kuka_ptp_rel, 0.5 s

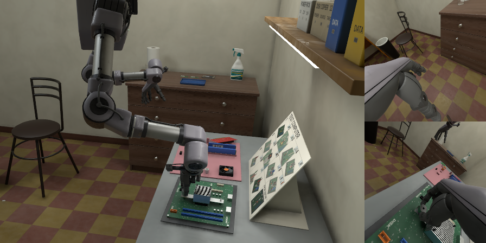R joints -12 39 90 76 -79 -95, 293 -400 52, 0 0 -100, 5 100 0, 4, tips 13 33 124, 22 61 125, 5 44 69, -11 40 61, -27 37 56. L joints -29 -2 123 -27 -100 139, 218 359 139, 38 2 -92, 69 -67 27, 96, tips 15 12 123, 26 -105 124, 5 -106 125, -16 -106 122, -40 -102 103. Torso joints 618. Base. Camera 144 -1356 713, 12 92 -38, 99 -11 4

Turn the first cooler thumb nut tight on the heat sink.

R: PTP_REL {A1 -16.05, A2 1.24, A3 11.83, A4 -14.96, A5 34.98, A6 48.62}
R: GRIP(0.0)
R: SET_thumb({thumb_x 0.3, thumb_y -2.4, thumb_z 0.4})
R: SET_index({index_x 0.0, index_y 2.1, index_z 1.2})
R: SET_middle({middle_x 0.0, middle_y 0.1, middle_z -3.3})
R: SET_ring({ring_x -0.1, ring_y 1.1, ring_z -4.1})
R: SET_little({little_x -0.1, little_y 0.5, little_z -2.9})
L: PTP_REL {A1 0.02, A2 -0.12, A3 -0.02, A4 -0.09, A5 0.03, A6 -0.06}
